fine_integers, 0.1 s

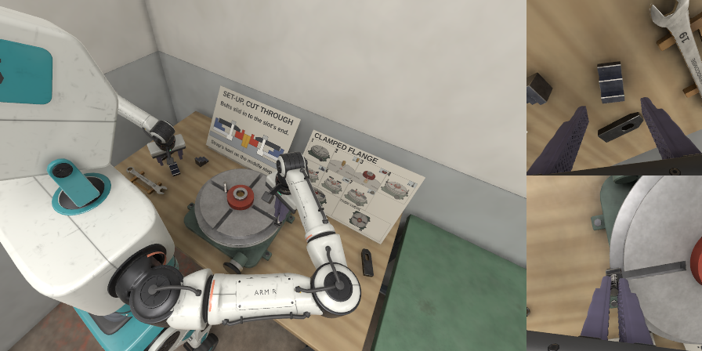R 446 -252 152, 0 0 -100, 23 97 0, 10. L 409 303 75, 16 38 -91, -92 38 0, 72. Base. Camera 59 -430 862, 53 36 -77, 61 -79 6
44622,-25169,15214,3692,31166,52,1035,40891,30294,7529,-15422,23012,3287,7238,0,0,0

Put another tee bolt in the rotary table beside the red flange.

44466,-24050,15178,3677,31170,59,0,40875,30304,7547,-15421,23012,3287,7238,-22,1,-1
